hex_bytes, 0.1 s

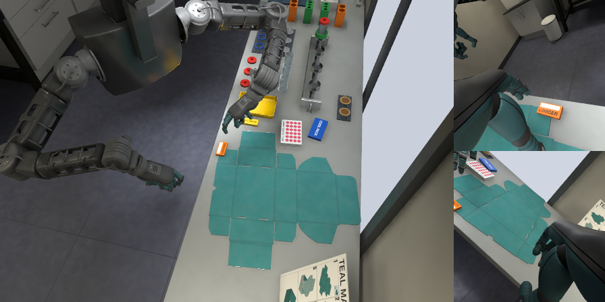R -222 991 578, -1 100 0, 100 1 -4, 30, tips 16 16 107, 16 78 108, 6 44 74, -10 40 66. L 20 1038 878, 0 100 1, 86 -1 51, 96, tips 15 12 123, 24 -105 124, 6 -106 125, -10 -41 66. Base. Camera 1178, -2 81 58, 100 2 0

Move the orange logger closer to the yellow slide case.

800800800800800800AFB80080080080080080080080080080080080080080080080080080000080080080080080080080080080080080080088375A87E
